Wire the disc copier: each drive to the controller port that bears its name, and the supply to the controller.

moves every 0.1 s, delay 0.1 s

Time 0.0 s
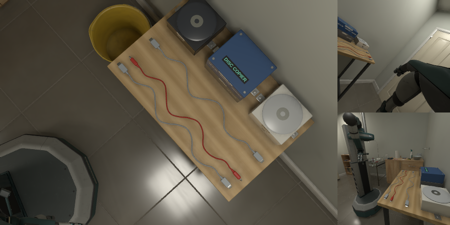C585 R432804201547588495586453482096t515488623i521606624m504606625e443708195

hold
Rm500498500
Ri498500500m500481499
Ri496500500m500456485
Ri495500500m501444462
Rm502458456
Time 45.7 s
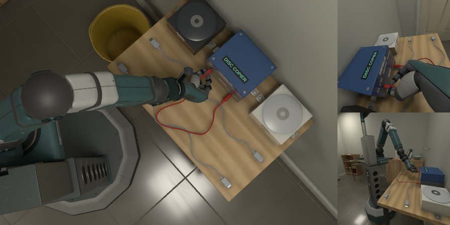C585 R532821309538558572555548432000t515537623i518558625m507545563e443707278

Ri501478490
Ri504479491
R502501503501501500500
R502501504502502501500
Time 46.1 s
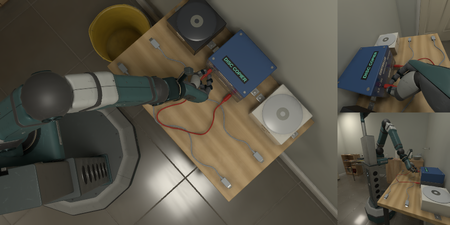C585 R532821309538558572555548432000t516537623i518558625m507545563e443707278

R503501504503503501500
R504501505503503501500
R504501505503502500500
hold
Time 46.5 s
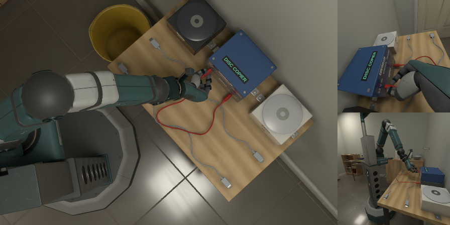C585 R532821309540556572551552431000t515537623i516558625m507545563e444708278

R504500504t506519493i504480491
hold
hold
hold
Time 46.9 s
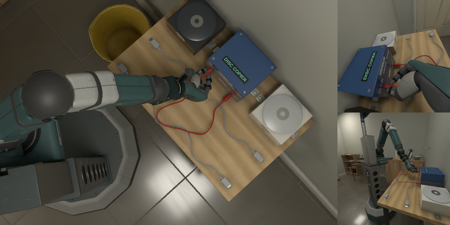C585 R532821309541555572550552431000t515537623i517558625m507545563e444708278

hold
R504499504500500500500
R504498504
R504499505
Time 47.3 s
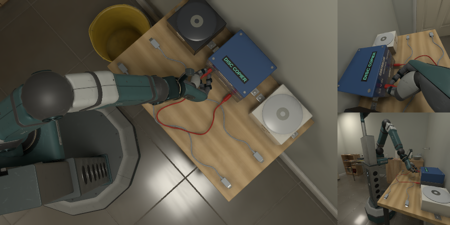C585 R532821309541556572550553431000t515537623i517558625m507545563e444707278

R503502506
R503504506
R504505505
R506503504
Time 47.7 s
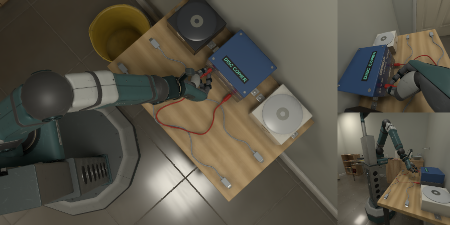C585 R532821310541556573550553431000t515537623i517558625m507545563e444708278

R507501503
R507499503
R507497503t507519493i502479491
R505497504
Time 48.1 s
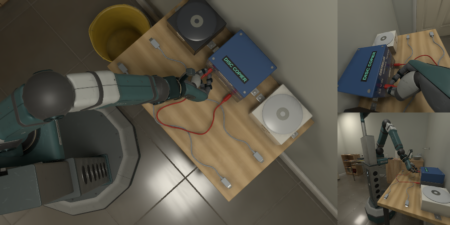C585 R533821310541556572550553431000t515537623i518557624m507545563e444708279

R503497505
R503499505t507519493i498478490
R503502504t502518493i496483492
hold
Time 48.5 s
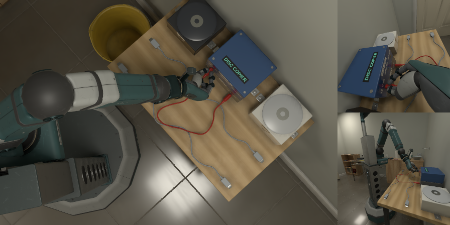C585 R533820310541555573550553431000t515540623i522555624m507545563e444708278

Ri502480490
hold
hold
R499504502
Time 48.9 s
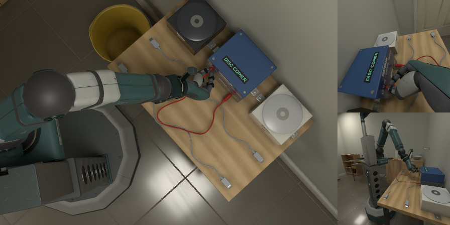C585 R534820310541555573550553432000t514541622i516555624m507545563e444708279

R495504499t502509497i502488496
R488504492500501501500t500501500i500499500
R481503487500502501500t500498500i500502500
R478503485500502501500t498497499i499505500
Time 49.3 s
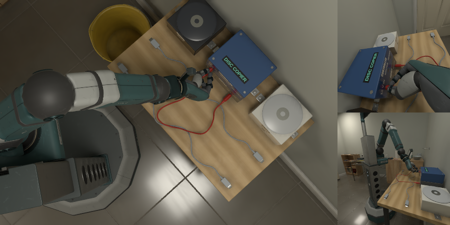C585 R533820309542555572550552431000t515540623i516555625m507545563e443707278

R483502488t499490500i499511500m500500502
R493501494500501500500t500485501i499515500m500499505
Rt501487502i499511501m500499504
Rt501491502m499499507
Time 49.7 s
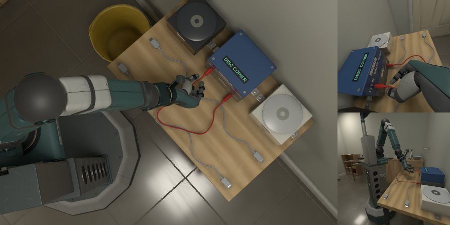C585 R526821304543555571548553430008t514531623i516565625m507544565e441705276

Rt501496501m499500506
R496497497t501498500m500500506
R488490490500501500500m500500502
R479482482500503500500m500500502
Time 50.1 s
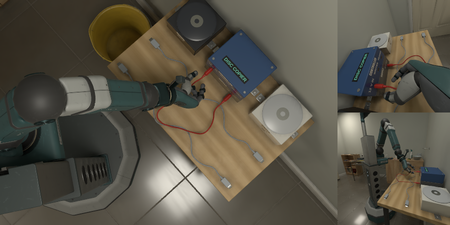C585 R526821304543555571548553430019t515523624i515571626m506543572e440705276

R471476475500504500500
R471476475500505500500
R476481480500504500500
R484488486
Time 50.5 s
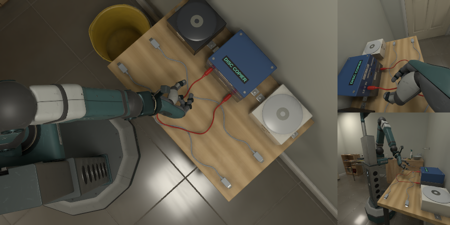C585 R515812295547555569545553428019t515523624i515571626m506543574e426697271

R493494494500501501500
hold
R501500500500500500500
hold
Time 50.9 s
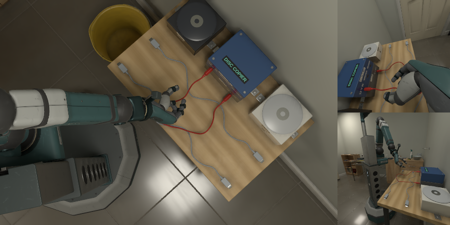C585 R511808291549555568542553426019t515523624i515571626m506543574e420695269

hold
R492493493500501500500
R483485485500503500500
R473478477500505500500
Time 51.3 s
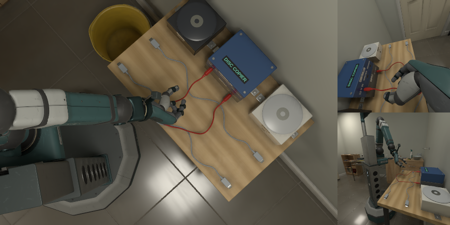C585 R510808290549555567542553426019t515523624i515571626m506543574e418694269

R474478478500505500500
R486487487
R496497496500501501500
R501501499
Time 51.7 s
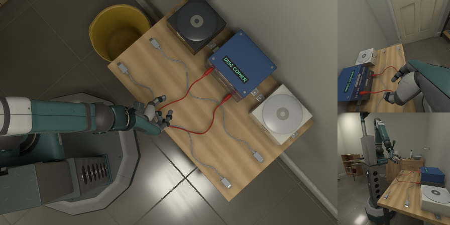C585 R501800282553555564538553424019t515523624i515571626m506543574e402692266

hold
R501500501t500503500i500497500
R509505506499498499500t500505499i501493499
R518510512499496499500t500503500i500497500
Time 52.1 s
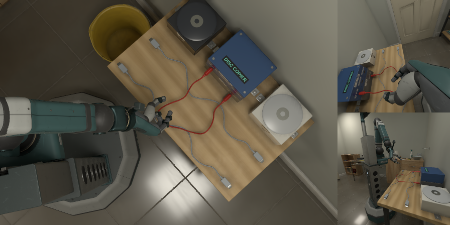C585 R501800282553555564537553424019t515523624i515571626m506543574e402692266

R526514518498494499500t500507499i501491498m500500499
R531517522497492498500t500498500i500501500m500500501
R533518523497492497500t500499500
R534519524498493498500t500497501i499504501
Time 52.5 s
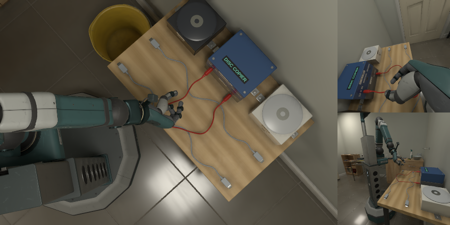C585 R511805289549556567545550426010t515529624i516564624m506543573e417694268

R533519524498493498500
R531520525498493498500
R526519525498494498500
R520518524499495498500
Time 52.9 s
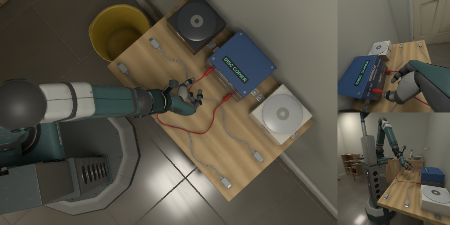C585 R525814299543558570554546429015t515525624i515568625m506543575e434701273

R514515519500496499500
R509512515
R506508511500498500500
R504505507
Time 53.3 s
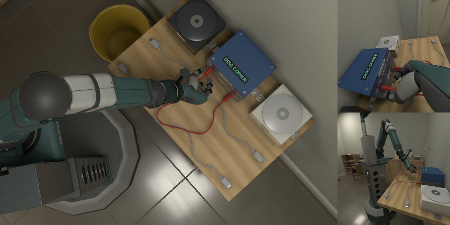C585 R532820308539558572558545432015t515525624i515568625m506543575e443707277

R502503503
R500501501
hold
hold
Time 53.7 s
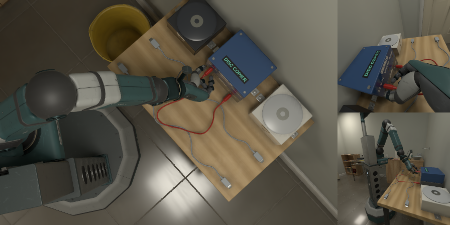C585 R533822310538558572559545433015t515525624i515568625m506543575e445708278

Rt500506500i500495500
hold
Rt500506500i500494500
Rt500505500i501494500
Rt500504500i501494500
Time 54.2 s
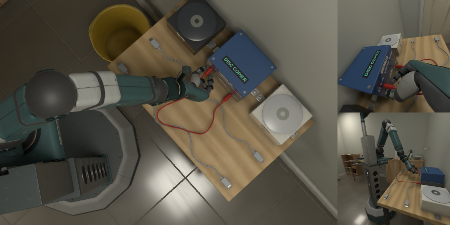C585 R533822310538558572559545433007t515531624i515563626m506543575e445708278

Rt500504500i501494500
Rt500503499i500495499m500500499
Rt501512496i502487495m500500497
Rt502520492i504480491
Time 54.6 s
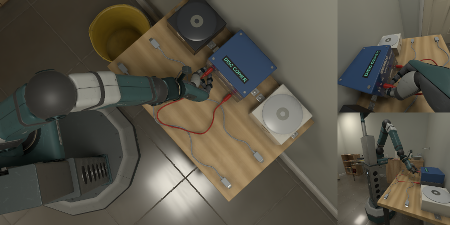C585 R533822310538558572559545433003t515533625i516559626m506543575e445708278

Rt502523491i504478490m500500497
Rt502523491m500500497
R501500501501501500500i501478490m500500497
R502500502503502500500m500500497
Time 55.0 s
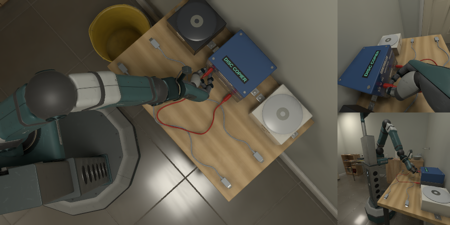C585 R533822310538558572559545433000t516535624i519557625m506543571e445708278

R502500503503503500500t503522491m500500497
R503500504503503501500
R503500505504503501500t505522491m500500497
R504500505503503500500
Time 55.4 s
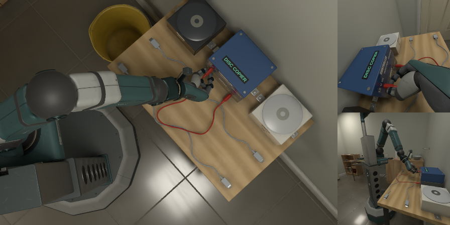C585 R533822310541555573556548432000t514536624i520557625m506543567e445709279

Rt507521491m500500497
hold
hold
R502499502499498499500t508521492m500501499
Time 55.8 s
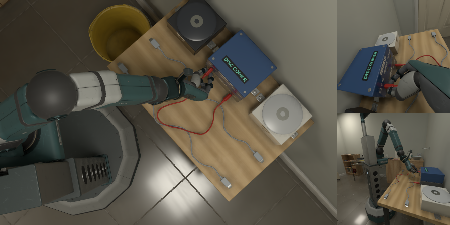C585 R533822310542553573553550432000t513537623i520557625m506543564e445709279

R501499501496496499500
R500499500495495498500
R498499499496495498500t508522491m500501499
R498499499497497499500
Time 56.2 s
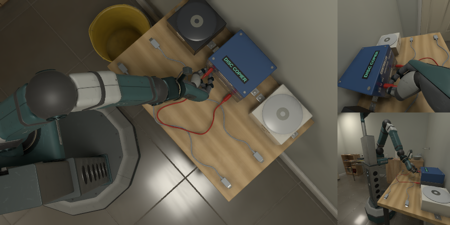C585 R533822310540556572558546433000t515536624i520557625m506544563e445709279

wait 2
Rt505517494i500482492
Rt501506498i499494498
Rt500499500i499501500
Rt499497500i499503500
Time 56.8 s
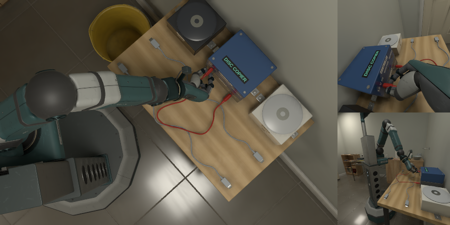C585 R533822310538558572559545433001t517535624i521557625m506545562e445708278

Rt500496500i500505500
Rt500488500i499512500m500499505
Rt500490500i497511500m500498507
Rt499493500i497508500m500499508
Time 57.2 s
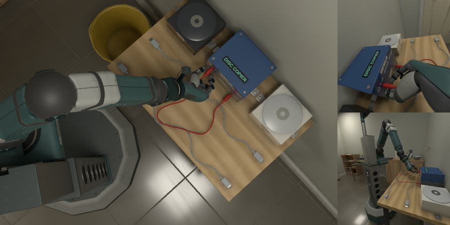C585 R532822310539558572559545433013t516527624i520566626m506544565e445708278

Rt499498500i497502500m500500506
Ri497500500m500500505
R500499500
R497496496500501500500m500500502
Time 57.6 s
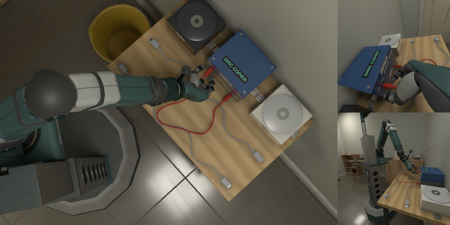C585 R532822310539558572559545433019t515523624i516570626m506543573e445708278

R495492490
R493488483498501499500
R494485477496500498500
R500482470490495496500
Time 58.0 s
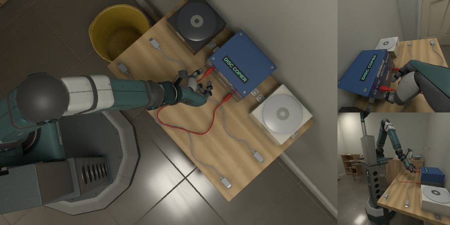C585 R530818304540559571559543431019t515523624i515571626m506543574e441706276

R506482465483490495500
R513485466478486494500
R517488469477484494500
R517490471476483494500
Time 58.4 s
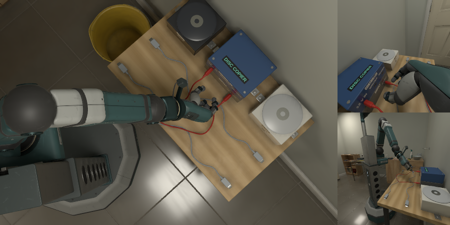C585 R533812290535572560572520434019t515523624i515571626m506543574e437702271

R517491471476483495500
R517491472476483495500
R516492473476484496500
R515494476476483496500
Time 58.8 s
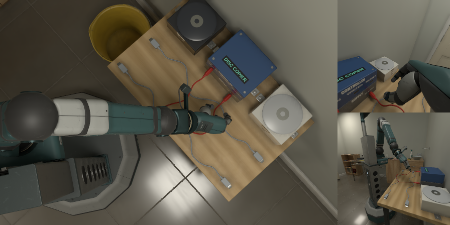C585 R540808278528588539587494452019t515523624i515571626m506543574e438703267

R515498480476483496500
R514502484476483497500
R513504487477483497500
R512505489476482497500
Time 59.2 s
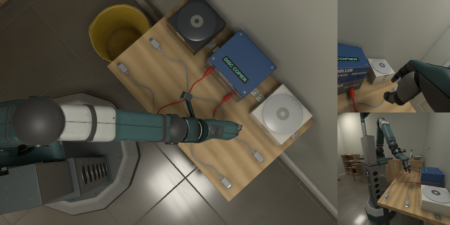C585 R547808269526596514595477480019t515523624i515571626m506543574e440704265

R512508490476482497500
R512509492477483497500
R511510493477483497500
R510510493476483497500
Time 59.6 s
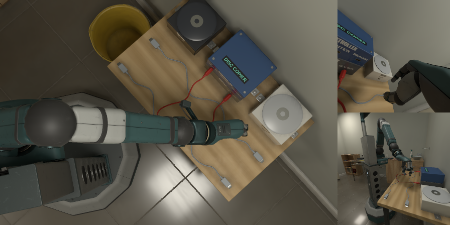C585 R552812264529595487595472514019t515523624i515571626m506543574e445707265

R510511493476483498500
R511511493476483498500
R511512493476484497500
R512515492475484497500
